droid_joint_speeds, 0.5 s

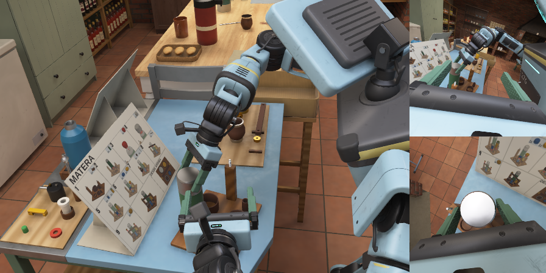R joints 129 14 -104 95 -98 56 46, 552 51 212, 39 33 -86, 65 -76 0, 78. L joints 42 52 18 117 -49 74 -36, 406 280 385, 21 -98 -7, -98 -21 5, 110. Torso joints 430. Base. Camera 254 812 909, 25 -78 -57, -96 -25 -8

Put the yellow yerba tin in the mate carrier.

[0.06, 0.01, 0.06, -0.01, 0.08, 0.07, -0.04, 0.29, 0.00, 0.00, 0.00, 0.00, 0.00, 0.00, 0.00, 0.00, 0.000, 0.000, 0.000, 0.000]
